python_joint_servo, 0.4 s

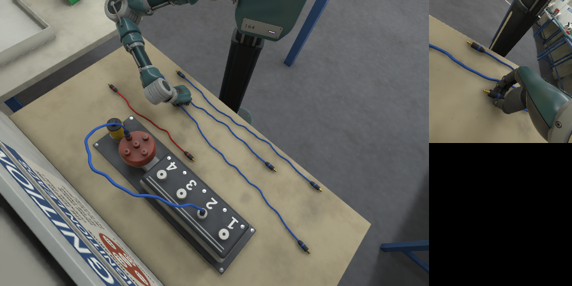R joints 14 64 -43 115 90 -91 -102, 261 -234 15, -5 -7 -100, -78 62 0, 10, tips 15 31 125, 24 56 126, 5 57 124, -10 42 56, -22 41 52. Torso joints 735. Base. Camera 846 -66 930, -43 2 -90, -20 97 12
arm.servo_j([0.250, 1.113, -0.744, 2.001, 1.578, -1.590, -1.777])
arm.gripper.move(0.010)
arm.move_thumb(0.015, 0.031, 0.125)
arm.move_index(0.024, 0.056, 0.126)
arm.move_middle(0.005, 0.057, 0.124)
arm.move_ring(-0.010, 0.042, 0.056)
arm.move_little(-0.022, 0.041, 0.052)
torso.move(0.735)
base.move(0.000, 0.000, 0.000)

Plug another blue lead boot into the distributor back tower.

arm.servo_j([0.199, 1.286, -0.624, 2.158, 1.702, -1.440, -1.621])
arm.gripper.move(0.000)
arm.move_thumb(0.019, 0.061, 0.112)
arm.move_index(0.021, 0.041, 0.120)
arm.move_middle(0.005, 0.046, 0.118)
arm.move_ring(-0.010, 0.043, 0.056)
arm.move_little(-0.021, 0.041, 0.051)
